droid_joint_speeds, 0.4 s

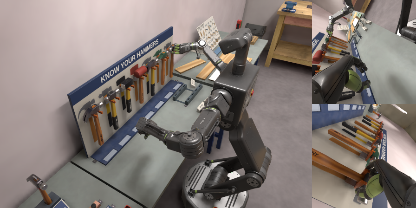R joints 31 42 8 85 92 -60 -129, 620 -396 342, 98 -3 -18, 3 100 1, 36, tips 18 12 124, 16 82 125, 6 44 69, -9 41 61, -22 40 55. L joints 48 98 -62 113 128 -52 -99, 358 370 200, 34 0 -94, 0 100 0, 29, tips 15 -25 124, 24 -69 125, 6 -69 125, -9 -40 66, -21 -39 59. Torso joints 444. Base. Camera -203 1145 1186, 43 -66 -62, -85 -53 -2

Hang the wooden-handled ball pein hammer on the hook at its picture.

[-0.16, 0.02, 0.15, 0.08, 0.15, -0.09, 0.02, 0.64, 0.000, 0.005, 0.000, -0.001, -0.008, -0.001, 0.000, 0.000, 0.008, 0.000, 0.000, 0.005, 0.000, 0.000, 0.005, 0.00, 0.00, 0.00, 0.00, 0.00, 0.00, 0.00, 0.69, 0.000, 0.000, 0.000, 0.000, 0.000, 0.000, 0.000, 0.000, 0.000, 0.000, 0.000, 0.000, 0.000, 0.000, 0.000, 0.000, 0.000, 0.000, 0.000]
